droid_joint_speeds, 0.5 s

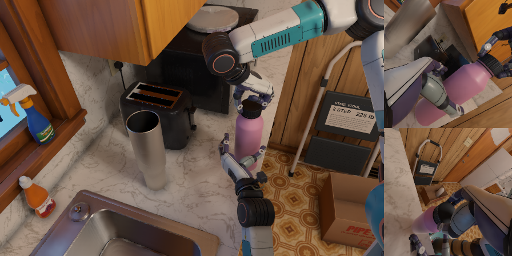R joints -23 142 25 102 127 -110 169, 387 -349 306, 0 0 -100, -78 -63 0, 49, tips 15 15 123, 23 79 123, 6 79 123, -8 28 64, -17 31 57. L joints 29 -3 -59 107 7 -33 106, 391 -315 189, -12 -99 0, -99 12 0, 93, tips 15 10 122, 21 -103 119, 4 -105 123, -13 -106 119, -28 -102 98. Torso joints 443. Camera 306 257 809, 29 -65 -70, -93 -36 -4

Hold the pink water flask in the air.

[0.00, 0.00, 0.00, 0.00, 0.00, 0.00, 0.00, 0.63, 0.000, 0.000, 0.000, 0.000, 0.000, 0.000, 0.000, 0.000, 0.000, 0.000, 0.000, 0.000, 0.000, 0.000, 0.000, 0.15, -0.15, -0.18, -0.23, -0.31, 0.03, 0.38, 0.00, 0.000, 0.000, 0.000, 0.000, 0.000, 0.000, 0.000, 0.000, 0.000, 0.000, 0.000, 0.000, 0.000, 0.000, 0.000, 0.000]
